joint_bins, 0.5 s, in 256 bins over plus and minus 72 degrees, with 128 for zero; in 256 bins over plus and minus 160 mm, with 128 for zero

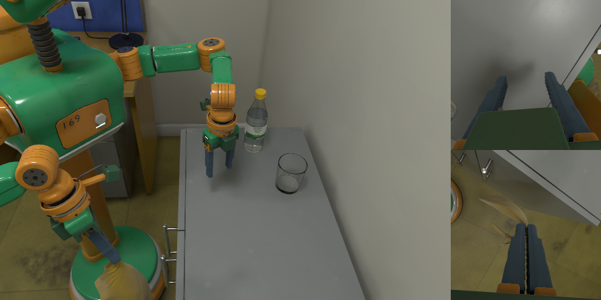R joints 89 48 -67 108 -95 95 -14, 416 -145 151, 32 14 -94, 91 -32 26, 2. L joints 101 50 -95 98 97 -92 33, 380 201 95, 0 0 -100, -26 -97 0, 50. Torso joints 726. Camera 761 -264 738, -45 57 -69, 76 65 5

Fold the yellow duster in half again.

128 128 128 128 128 128 128 11 128 128 128 128 128 128 128 158 128
